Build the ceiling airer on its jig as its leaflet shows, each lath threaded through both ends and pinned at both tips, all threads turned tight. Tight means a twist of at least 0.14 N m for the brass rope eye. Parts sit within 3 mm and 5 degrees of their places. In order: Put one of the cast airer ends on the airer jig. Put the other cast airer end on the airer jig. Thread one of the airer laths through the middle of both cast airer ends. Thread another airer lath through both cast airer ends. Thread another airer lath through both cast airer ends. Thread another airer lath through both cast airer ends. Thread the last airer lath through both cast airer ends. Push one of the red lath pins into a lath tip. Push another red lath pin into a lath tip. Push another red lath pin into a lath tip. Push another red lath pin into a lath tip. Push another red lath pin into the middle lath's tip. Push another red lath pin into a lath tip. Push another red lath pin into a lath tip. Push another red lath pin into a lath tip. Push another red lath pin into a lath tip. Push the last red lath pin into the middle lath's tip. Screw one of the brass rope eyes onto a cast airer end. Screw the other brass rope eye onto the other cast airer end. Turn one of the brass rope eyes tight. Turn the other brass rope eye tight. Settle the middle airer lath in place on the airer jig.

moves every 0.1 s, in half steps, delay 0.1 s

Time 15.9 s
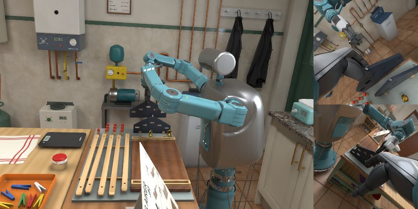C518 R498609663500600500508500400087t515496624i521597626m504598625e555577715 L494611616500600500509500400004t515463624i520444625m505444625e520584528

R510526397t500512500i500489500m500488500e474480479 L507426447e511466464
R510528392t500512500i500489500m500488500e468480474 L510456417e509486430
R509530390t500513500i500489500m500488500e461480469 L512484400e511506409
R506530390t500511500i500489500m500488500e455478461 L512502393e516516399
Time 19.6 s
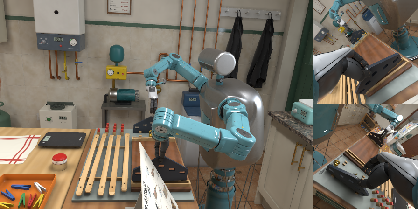C518 R502624607500600500508500400032t515524624i521570625m504570625e533565692 L512626474500600500508500400003t515463624i520444625m502445624e577597455

hold
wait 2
R501520502
R501540502
R501550502 Lt501465482m503513493
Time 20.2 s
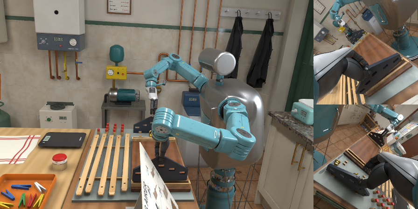C518 R502627608500600500508500400032t515524624i521570625m504570625e533566692 L512626474500600500508500400003t515463624i520444625m502445624e577597455

R501548502
R503538500
R500526500
R500512500
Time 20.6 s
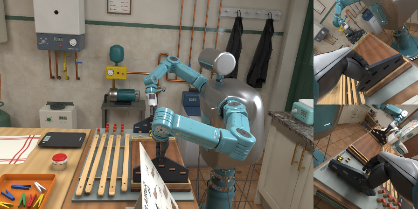C518 R503636608500600500508500400032t515524624i521570625m504570625e531570692 L512626474500600500508500400004t515463624i520445625m505444625e577597455

R500504500
hold
Rt500503500i500498500m500497500
Rt500505500i500496500m500495500
Ri500496500
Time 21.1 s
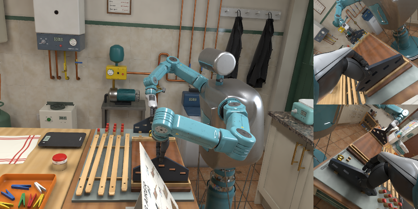C518 R503637608500600500508500400029t515525624i521569625m504569625e531571692 L512626474500600500508500400004t515463624i520445625m505444625e577597455

Rt500504500i500496500m500495500
Rt500504500i500496500m500495500
Ri500496500m500495500
Rt500503500i500495500m500495500
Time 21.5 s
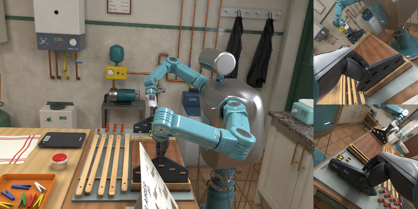C518 R503637608500600500508500400018t515530624i521564625m504562625e531571692 L512626474500600500508500400004t515463624i520445625m505444625e577597455

Rt500504500i500495500m500495500
Ri500495500m500495500
Rt500504500i500495500m500495500
Rt499502500i500495500m500499500
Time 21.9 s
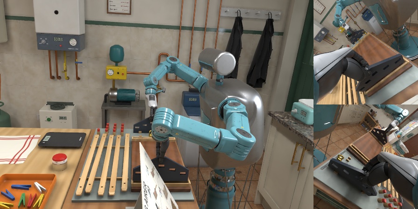C518 R503637608500600500508500400009t516534624i521558625m504557626e531571692 L512626474500600500508500400004t515463624i520445625m505444625e577597455

Rt499499500i500495500
Rt500507498i500496498m500496498
Rt502523492i499487494m500491496
Rt504536483i498480489m501487494
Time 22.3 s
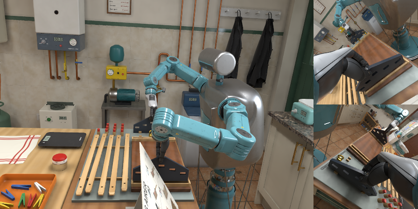C518 R503637608500600500508500400007t515534624i521555625m504555625e531571692 L512626474500600500508500400004t515463624i520445625m505444625e577597455

Rt505538480i498477488m501487493
R500496500t505538480i498476488m501486493
R501482502t505537480e504490499 L503498500502506499500
R501464502i498476487e510480500 L504498499502512496500
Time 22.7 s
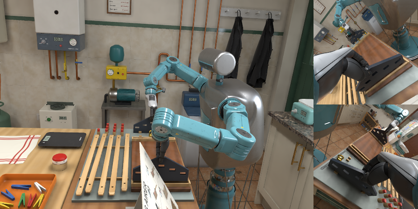C518 R503637608500600500508500400004t516536624i521555625m506555625e531571692 L512626474500600500507500400004t515463624i520445625m505444625e577597455

R500436500m499485492e513476500 L504500499502512496500
R500416497e514472499 L503500498500508497500
R502416483e509468488 L503502500
R503432465e498466471 L503504500
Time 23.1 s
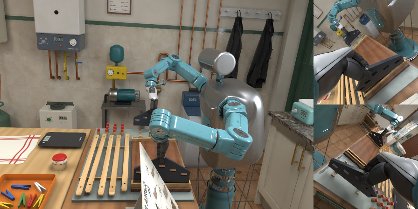C518 R503623607500600500508500400004t516536624i521555625m505555625e533566692 L512626473502600501500501400004t515463624i520445625m505444625e574598456

R504460439e484470452 L500510500
R505484418e473474435 L500516500
R507500404e468480421 L500518500
R506508400e470484417 L499524498
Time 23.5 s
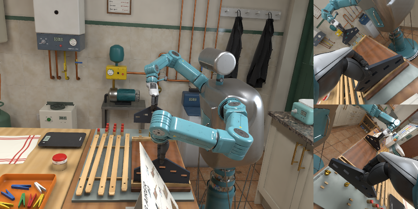C518 R504616593500600501508501400004t516536624i521555625m504555625e530560683 L513628474502600501500501400003t515463624i520445624m505444624e575598456

R504514404e474490419 Lt503465482i499522489m500514492
R506518415497500500500e478496429 L500524497t506464480i499523488m500512494
R504530442e482506451
R499536468e487512473
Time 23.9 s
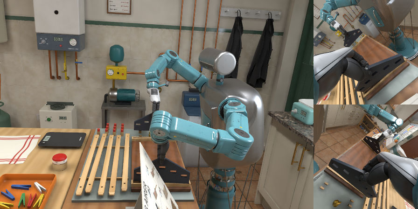C518 R505620575501600500508500400004t516536624i521555625m504555625e524558666 L512628474501600501500501400003t515463624i521445624m505444624e575598456

R497532490e493508488
R498520497e496506498
hold
hold
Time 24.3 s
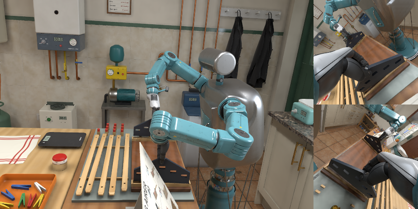C518 R505626573501600499508499400004t516536624i521555625m504555625e522560662 L512628474501600501500501400003t515463623i521445624m505444624e575598456

R499498498
hold
hold
hold
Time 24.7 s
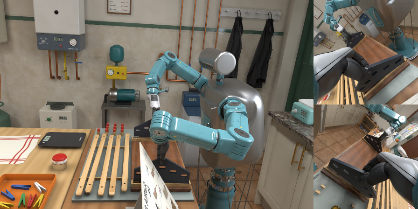C518 R505627573500600499508499400004t516536624i521555625m504555625e522560662 L512628474501600501500501400003t515463623i521445624m505444624e575598456

hold
R498498497
R496498495
hold
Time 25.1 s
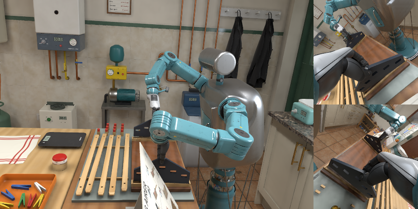C518 R505626573500600499508499400004t516536624i521555625m504555625e522560662 L512628474501600501500501400003t515463623i521445624m505444624e575598456

hold
hold
R499500498498496501500 L500516497
R499502498496492501500 L500512497
R498504501 L500510497
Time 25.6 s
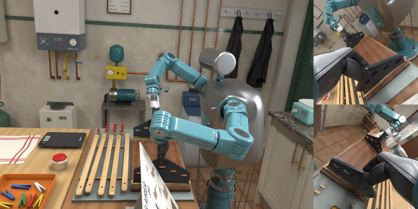C518 R505627572500600499509499400004t516536624i521555625m504555625e522560662 L512628474501600501500501400003t515463623i521445624m505444624e575598456

R498502501497498500500
R500502500
R500504497
R500510500
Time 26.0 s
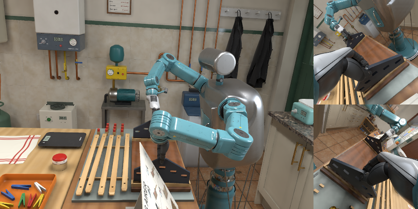C518 R505628572500600497511497401004t516536624i521555625m504555625e521563663 L512628474502600501500501400003t516463623i521445624m505444624e575598456

R500516500
R500516500
R497516500
R494512499
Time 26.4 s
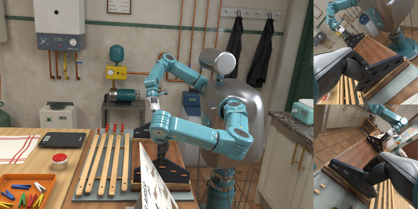C518 R506630572500600497512497401004t516536624i521555625m504555625e520564663 L513628474502600501500501400003t515463623i521445624m505444624e575598456

hold
Rt504536481
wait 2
R492496499 L500508497500496497500
R492484499 L499506496503490498500
R492478499500500500500 L499504496503488498500
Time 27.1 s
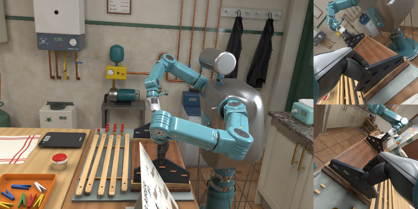C518 R506630572500600497512497401003t516536624i521555625m504555625e520564663 L513628474502600501501501400003t515463623i521445624m505444624e575598456

R497480500e506490501 L499504496502490499500
R500486500e506490501 L499508498
Re502496499 L499510498
L499518498499498498500
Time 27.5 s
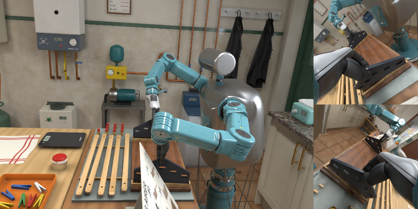C518 R505627572500600497512497401004t516536624i521555625m504555625e521562663 L512628473502600503507503400004t515463623i521445624m505443625e576598455

L499526498
L499532498
L499538498
L499538496
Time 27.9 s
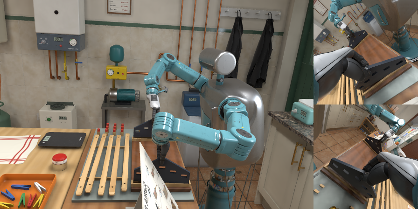C518 R505627573500600497512497401004t516536624i521555625m504555625e521562663 L512628474501600503508503400003t515463623i521445624m505443624e577598455

hold
hold
hold
hold
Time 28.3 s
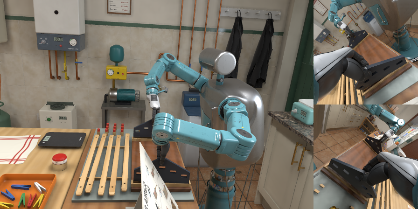C518 R505627573500600497512497401004t516536624i521555625m504555625e521563663 L512629474501600503508503400003t514463623i521445624m505444624e577598455

hold
hold
R496500495
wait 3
R496500498 L499528496
R497504500499498498500 L498522497
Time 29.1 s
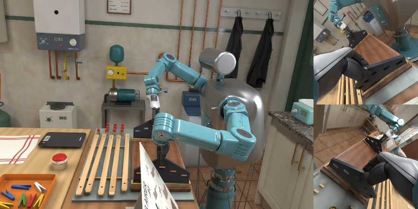C518 R505627572500600497512497401004t516536624i521555625m504555625e521563663 L513629474501600503508503400003t514463623i521445624m505444624e577598455

R497506500 L498520497
R499506498
R499510498
R499516498
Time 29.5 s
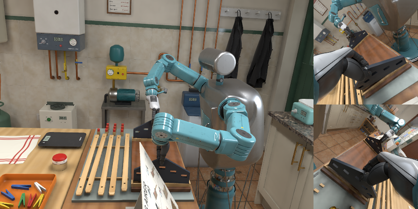C518 R505628573501600496513496401004t516536624i521555625m504555625e520564664 L512629473502600503508503400003t514463623i521445624m505444624e577598455

R499518498
R496516498t503535482
R492512499
hold
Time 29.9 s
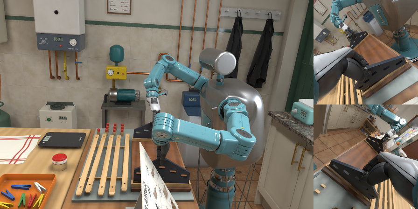C518 R506631572501600496513496401003t516536624i521555625m504554625e520565664 L513629473501600503508503400003t514463623i521445624m505444624e577598455

hold
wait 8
R492498499 L498518497500494497500
R492486499e505488496 L498516497500488497500
R492480499 L498514497500488497500
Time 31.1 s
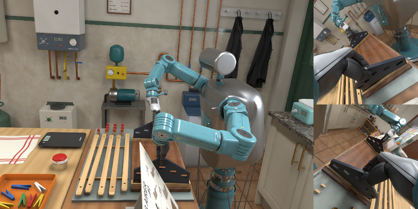C518 R506630573501600496513496401004t516536624i521555625m504554625e520565664 L512629473502600504510503401003t514463623i521445624m505443624e577598455

R496480498 L498514497499490498500
L498518497
L498520497
L498528497
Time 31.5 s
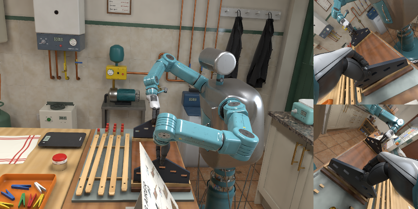C518 R505627573501600496513496401004t516536624i521555625m504555625e521563664 L513629473501600504516503401004t514463623i521446624m505443625e579598455

L498536497
L498544497
L498548497
hold
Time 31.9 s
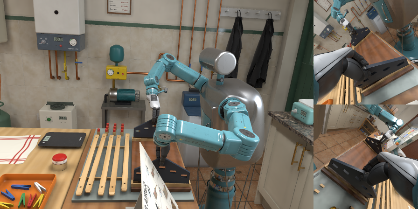C518 R505627573501600496513496401004t516536624i521555625m504555625e521563664 L512630474501600504516503401003t513463623i521446624m505443624e580598455

L499534496
hold
Rm501485491
hold
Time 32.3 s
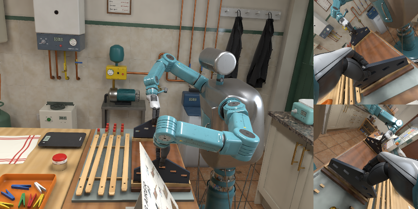C518 R505627573501600496513496401004t516536624i521555625m504555625e521563664 L512631474501600504516504401003t513463623i521446624m505443624e580598455

hold
R496500498500502500500m504487493 L499524498500506497500
R496502498 L500516500500514500500
L498508501500518500500
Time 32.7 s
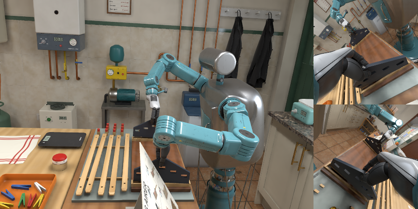C518 R505627573501600496512496401003t515536624i520555625m501554625e521563664 L512631474501600504513504401003t513463623i521446624m505443624e579598455

R499500498 L500500500499518498500
L500496500499512498500
L500494500
Rt502536482 L500492500500500500500
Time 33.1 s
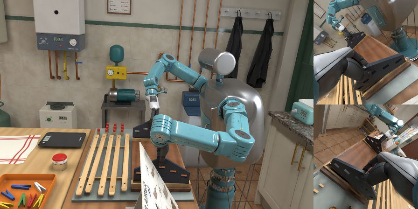C518 R505628572501600496512496401003t515536624i520555625m501554625e521563664 L512630474501600503503503400004t514463623i521445624m505443625e576599455

L500492500500498500500
L500494500500496500500t506464481
L501496502500496500500
L501498502500496500500
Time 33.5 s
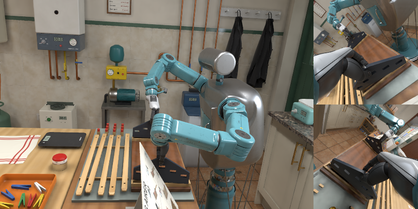C518 R505628572501600496512496401003t515536624i520555625m501554625e521563664 L512629474501600503505503400004t514463623i521445624m505443625e576599455

hold
L500498500500498500500
Rm504486492
hold
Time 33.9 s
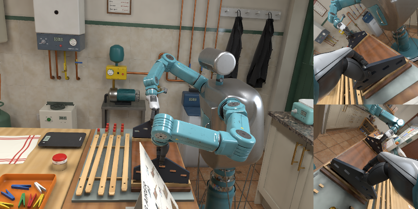C518 R505628572501600496512496401003t515536624i520555625m501554625e521563664 L512629474501600504506503400004t513463623i521445624m505443625e577598455

hold
hold
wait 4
R505496504
hold
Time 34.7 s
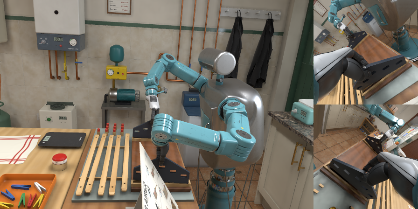C518 R505628572501600496512496401004t515536624i520555625m502554625e521563664 L512629474501600504507503400004t513463623i521445624m505443625e577598455

hold
hold
R498496501 L500494500
R501492502 L500492500
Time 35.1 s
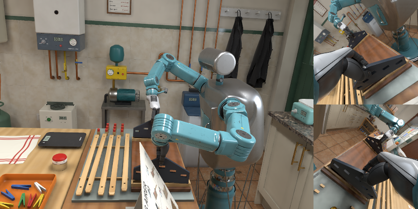C518 R505628573501600496512496401004t515536624i520555625m502554625e521563664 L512629474501600504506503400004t513463623i521445624m505443625e577598455

R501490502 L501490502
R500490500 L501490502
R500492500
Rt501536482i499475487m503485492 L502494499t505465481
